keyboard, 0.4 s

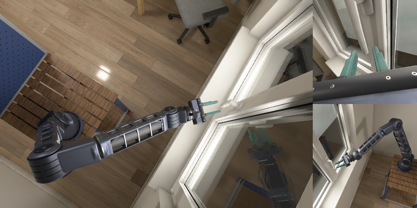R 283 967 137, 96 14 23, 23 0 -97, 35. Camera 2287, 1 99 15, 100 -1 0

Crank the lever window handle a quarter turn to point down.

> a57 f2 s13 k3 j14
